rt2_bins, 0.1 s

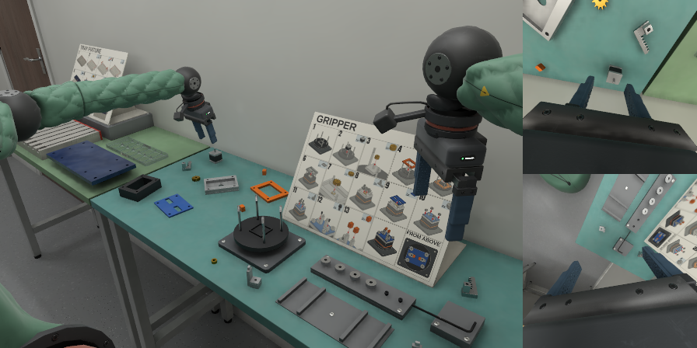R 573 -353 1151, 0 0 -100, 87 50 0, 110. L 1059 415 959, 23 -8 -97, 29 96 -1, 55. Camera 6 -388 1487, 77 44 -46, 47 -88 -5

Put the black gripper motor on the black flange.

0 128 128 128 128 128 128 0 137 129 124 128 128 126 128
